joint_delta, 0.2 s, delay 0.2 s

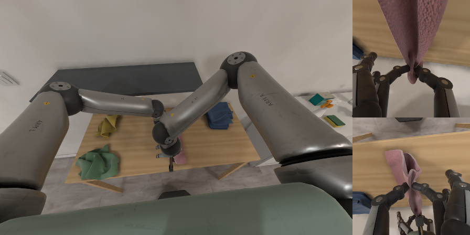R joints 96 1 -119 121 -71 -24 119, 382 -8 145, 29 -1 -96, 0 100 -1, 3, tips 0 -12 143, 23 77 145, 0 8 144, -23 78 145. L joints 86 14 -115 98 -51 -43 75, 598 0 143, 60 -11 -79, 6 99 -9, 5, tips 0 14 142, 23 -77 145, 0 -9 144, -23 -77 145. Torso joints 826. Base. Head -6 52. Camera 130 -7 766, 61 -6 -79, -10 -99 0

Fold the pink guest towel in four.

R468453497431502509485497t500520490i500500500m500471482r500500500 L492561466519605517412495t500480490i500500500m500529483r500499500 B500500500 E500499
